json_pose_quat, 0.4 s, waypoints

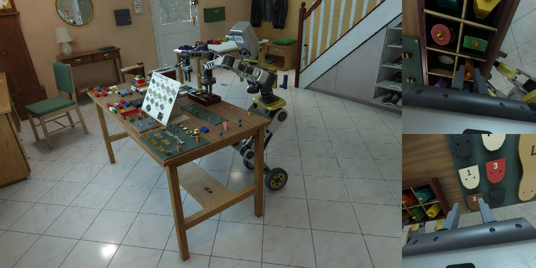R 421 -400 921, -1 0 -100, 19 -98 0, 42. L 338 -155 858, 1 0 -100, -98 -18 -1, 21. Base. Camera 1158 1874 1609, -30 -84 -45, -92 37 -8
{"right": {"position": [0.421, -0.400, 0.921], "rotation": [0.002, -0.995, -0.097, 0.003], "gripper": 0.042}, "left": {"position": [0.338, -0.155, 0.858], "rotation": [0.001, -0.770, 0.638, -0.005], "gripper": 0.021}, "base": [0.000, 0.000, 0.000]}

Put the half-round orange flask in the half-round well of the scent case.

{"left": {"position": [0.338, -0.155, 0.857], "gripper": 0.038}}
